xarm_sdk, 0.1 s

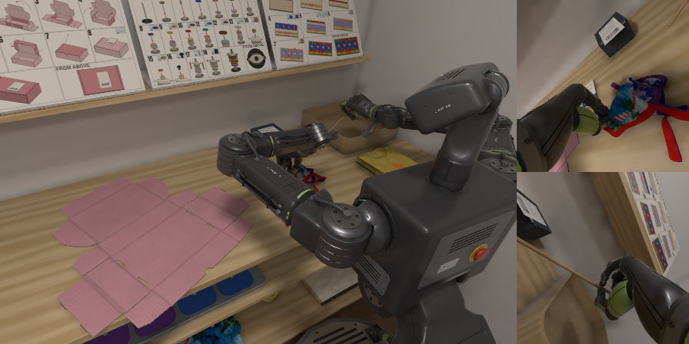R 687 -298 919, 76 -18 -63, 63 46 63, 0, tips 20 36 107, 21 52 108, 7 45 63, -10 42 56, -22 42 51. L 512 57 816, -2 8 -100, -97 -25 0, 0, tips 14 -38 124, 23 -49 125, 6 -50 125, -10 -43 56, -22 -42 51. Base. Camera -291 546 1466, 75 -34 -57, -40 -91 2
right.set_servo_cartesian([687.0, -297.9, 918.9, 134.8, 27.4, 101.2])
right.set_gripper_position(0)
right.move_thumb(19.7, 36.3, 106.7)
right.move_index(21.3, 51.8, 107.8)
right.move_middle(6.5, 44.6, 62.7)
right.move_ring(-10.0, 42.4, 56.0)
right.move_little(-21.9, 41.5, 50.8)
left.set_servo_cartesian([512.2, 57.0, 816.3, -179.8, 4.9, -75.6])
left.set_gripper_position(0)
left.move_thumb(13.9, -37.5, 124.5)
left.move_index(23.5, -48.6, 125.2)
left.move_middle(6.5, -50.5, 124.9)
left.move_ring(-10.0, -42.8, 55.6)
left.move_little(-21.6, -41.8, 50.8)
base.move(0.0, 0.0, 0.0)

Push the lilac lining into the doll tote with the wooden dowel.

right.set_servo_cartesian([687.0, -297.9, 919.0, 134.7, 27.5, 101.0])
right.move_thumb(21.6, 44.8, 102.4)
right.move_index(20.8, 44.3, 102.7)
right.move_middle(6.6, 44.7, 62.6)
right.move_ring(-10.1, 42.7, 56.0)
right.move_little(-21.5, 41.5, 50.7)
left.set_servo_cartesian([507.9, 73.3, 800.2, -180.0, 3.4, -75.1])
left.move_thumb(21.3, -81.3, 98.0)
left.move_index(16.7, -27.9, 113.3)
left.move_middle(4.3, -30.7, 111.5)
left.move_ring(-10.0, -42.6, 55.8)
left.move_little(-20.9, -41.5, 51.2)
